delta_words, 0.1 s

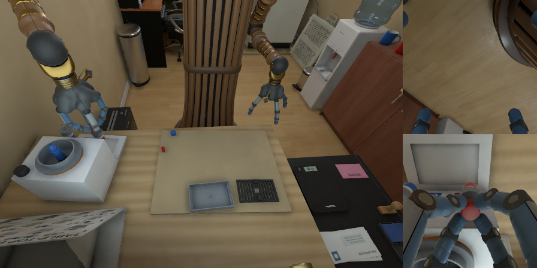R -382 520 476, 0 100 0, 68 0 -73, 22, tips 0 -20 179, 21 0 178, 0 22 179, -20 0 179. L 422 740 841, 11 99 0, -97 10 -22, 195, tips 0 110 179, 110 0 179, 0 -110 179, -110 0 179. Base. Camera 1492, 3 76 65, 100 -4 0

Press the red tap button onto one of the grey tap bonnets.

R left 1 down 1 away 1 open 1t500498500i501500500m500501500r499500500 L right 0 B500500500
